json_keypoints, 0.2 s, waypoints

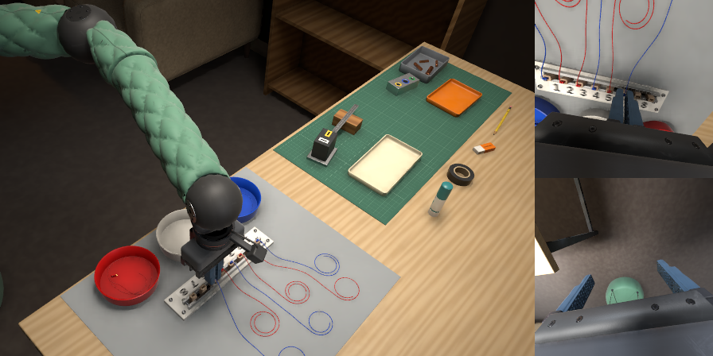R 831 -179 151, 0 0 -100, 0 -100 0, 110. L 1021 353 41, 0 0 -100, -8 -100 0, 5. Camera 1343 -24 819, -37 60 -71, 80 60 9
{"right": {"points": [831.5, -179.1, 271.2, 831.3, -114.2, 151.1, 831.4, -244.2, 151.2]}, "left": {"points": [1020.9, 352.8, 160.7, 1019.7, 340.3, 40.8, 1021.7, 365.0, 40.7]}}

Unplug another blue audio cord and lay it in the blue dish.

{"left": {"points": [1021.2, 353.1, 165.8, 1020.1, 343.0, 45.8, 1021.7, 363.0, 45.7]}}
